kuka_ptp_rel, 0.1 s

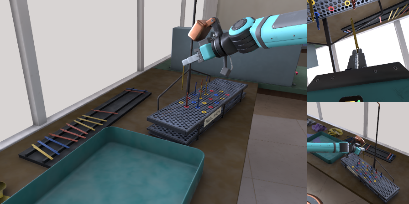R joints 15 -10 114 50 27 -57, 719 -92 229, 85 13 -50, -14 99 2, 5. Base. Camera 189 600 438, 65 -65 -39, -70 -72 2

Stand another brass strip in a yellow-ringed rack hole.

PTP_REL {A1 0.01, A2 0.21, A3 0.75, A4 1.71, A5 -0.55, A6 -1.88}
GRIP(6.2)
